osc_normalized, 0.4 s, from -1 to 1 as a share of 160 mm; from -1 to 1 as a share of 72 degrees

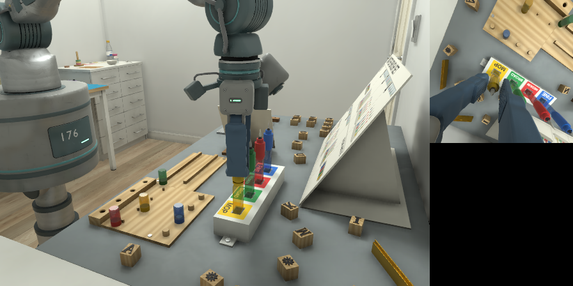R 740 -150 119, 0 2 -100, -27 96 2, 26. Base. Camera 915 -613 336, -40 85 -34, 91 42 -2

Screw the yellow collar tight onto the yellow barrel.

[-0.048, -0.042, 0.002, 0.001, -0.003, 0.629, 0.42, 0.000, 0.000, 0.000]
